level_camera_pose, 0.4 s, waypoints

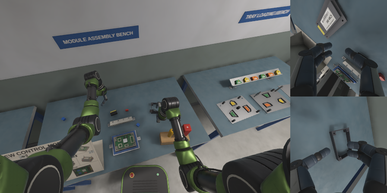R 91 778 416, -17 80 58, 14 -56 82, 38, tips 0 -28 129, 12 27 131, -12 27 131. L -352 781 471, -27 83 -49, 69 52 51, 33, tips 0 25 145, 12 -25 146, -12 -24 147. Base. Camera 884, 0 82 58, 100 0 0
R523695354483580558514444582038t500500500i500500500m500500500 L412695368473583451569552551033t500500500i500500500m500500500 B500500500

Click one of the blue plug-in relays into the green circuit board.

R523694354483580558514444582037 L372702358493591460561536571034t500501500m500499500
